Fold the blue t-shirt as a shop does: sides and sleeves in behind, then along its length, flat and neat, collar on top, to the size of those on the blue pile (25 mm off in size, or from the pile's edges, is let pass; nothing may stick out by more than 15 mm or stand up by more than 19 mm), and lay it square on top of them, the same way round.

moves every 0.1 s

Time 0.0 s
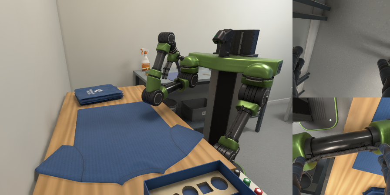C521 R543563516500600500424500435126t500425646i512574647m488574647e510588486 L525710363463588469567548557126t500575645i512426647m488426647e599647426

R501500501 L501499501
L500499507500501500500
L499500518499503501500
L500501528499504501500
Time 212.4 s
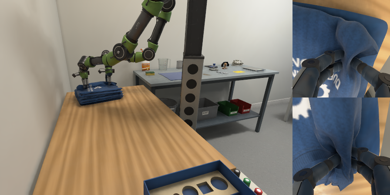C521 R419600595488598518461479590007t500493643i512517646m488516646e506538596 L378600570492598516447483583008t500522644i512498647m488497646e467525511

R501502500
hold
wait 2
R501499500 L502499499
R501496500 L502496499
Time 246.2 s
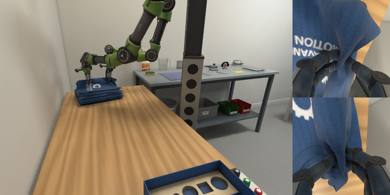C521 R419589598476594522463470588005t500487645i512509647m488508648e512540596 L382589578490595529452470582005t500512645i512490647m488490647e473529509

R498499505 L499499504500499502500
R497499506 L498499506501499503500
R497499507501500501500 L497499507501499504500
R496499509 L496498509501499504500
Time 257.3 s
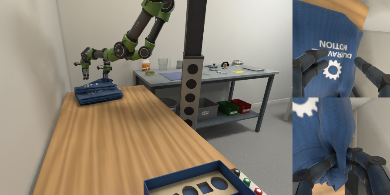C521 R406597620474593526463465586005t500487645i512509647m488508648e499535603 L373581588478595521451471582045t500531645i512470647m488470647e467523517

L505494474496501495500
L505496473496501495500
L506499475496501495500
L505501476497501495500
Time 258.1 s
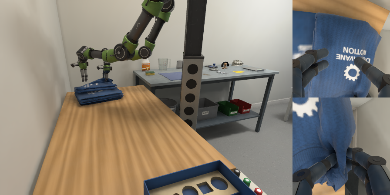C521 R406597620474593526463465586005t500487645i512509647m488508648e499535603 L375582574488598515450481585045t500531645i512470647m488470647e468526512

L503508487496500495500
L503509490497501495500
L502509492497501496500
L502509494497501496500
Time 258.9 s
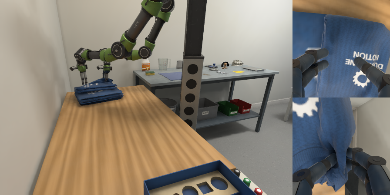C521 R406597620474593526463465586005t500487645i512509647m488508648e499535603 L376588570497600509450491586045t500531645i512470647m488470647e464523512

L501500499
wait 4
L501500500
L500500500
hold
hold
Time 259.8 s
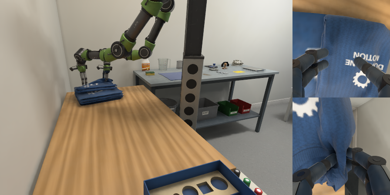C521 R406597620474593526463465586005t500487645i512509647m488508648e499535603 L376588570497600508450491586045t500531645i512470647m488470647e464522512

hold
L500500501
L499501503
L497503505
L496504506
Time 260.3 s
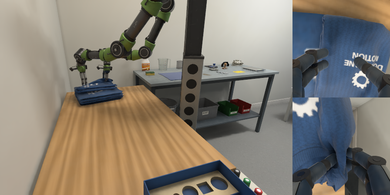C521 R406597620474593526463465586005t500487645i512509647m488508648e499535603 L375589570497600508450491586045t500531645i512470647m488470647e463521513

L496506506
L496506507
L497507507
L497509506
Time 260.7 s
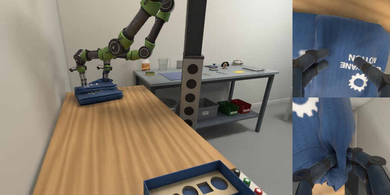C521 R406597620474593526463465586005t500487645i512509647m488508648e499535603 L373591573497600508450491586045t500531645i512470647m488470647e460518515

L498510505
L499511504
L499511503
L500511501
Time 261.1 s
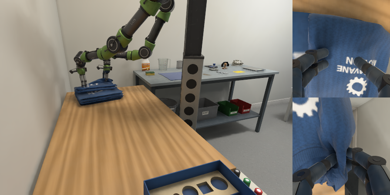C521 R406597620474593526463465586005t500487645i512509647m488508648e499535603 L372595575497600508450491586045t500531645i512470647m488470647e457515517

L501511500
L501509499500500500500
L502508499
L502506499
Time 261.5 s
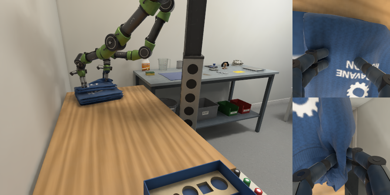C521 R406597620474593526463465586005t500487645i512509647m488508648e499535603 L372598575497600508450491586045t500531645i512470647m488470647e454512518

hold
hold
hold
L502499499i500501500
hold
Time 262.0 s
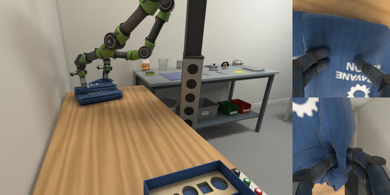C521 R406597620474593526463465586005t500487645i512509647m488508648e499535603 L372600575497600508450492586045t500531645i512470647m488470647e454510519

hold
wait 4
L503498499
hold
hold
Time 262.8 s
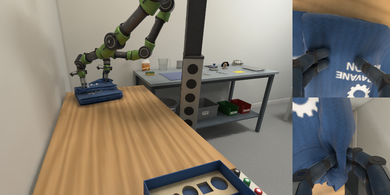C521 R406597620474593526463465586005t500487645i512509647m488508648e499535603 L372600575497600508450492586045t500531645i512470647m488470647e454511519

hold
hold
R499497502t500520490i500485492m500483491 L502500499
R498494505t500507496i500497497m500497496 L502501499
R498492505t500492499i500512499m500512498
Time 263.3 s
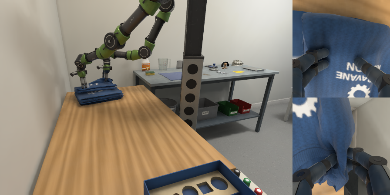C521 R406596621474593526463465586007t500487644i512511647m488510647e499535603 L372600575497600508450491586045t500531645i512470647m488470647e454510519

R499492503499502500500t500486501i500516500m500517499
R500492501498504500500t500485501i500517500m500518500
R500491500497506499500i500509500m500511500
R500490500495508499500t500497500i500503500m500503500
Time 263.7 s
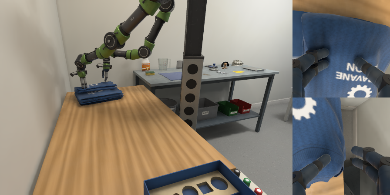C521 R406594622476594525467467588038t500472645i512527646m488527646e498534604 L372600575497600508450492586044t500531645i512470647m488470647e453510519

R500489500494511498500
R500489499492513498500
R500488499492515497500
R500488500490517497500
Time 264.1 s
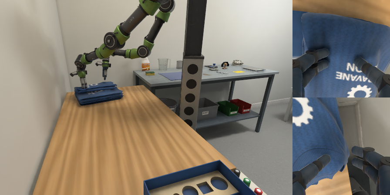C521 R405591622481596521479475595037t500472645i512526646m488526646e496533605 L372600575497600508450492586044t500531645i512470647m488470647e453510519

R500489500490518497500
R499489500489519496500 Lm500499500
R499490499488520496500
R499490499488521496500
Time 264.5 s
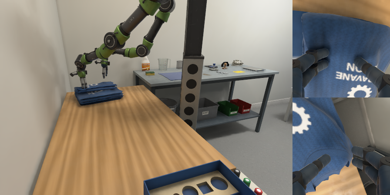C521 R405588622489599512498487599037t500472645i512526647m488526646e494532607 L372600575497600508450492586045t500531645i512470647m488470647e453510519

R499491499487522496500
R499491499487522496500
R499492499487522496500
R499493499487522496500
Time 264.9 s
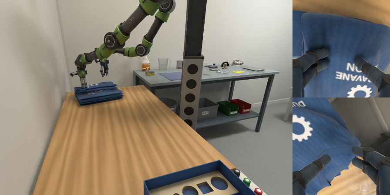C521 R405585621495600501521500598037t500472645i512526647m488526646e493531610 L372600575497600508450492586045t500531645i512470647m488470647e453510519

R499494499488522496500
R499495499488521497500
R498496499488521497500
R499497498489520497500 Lm500500501
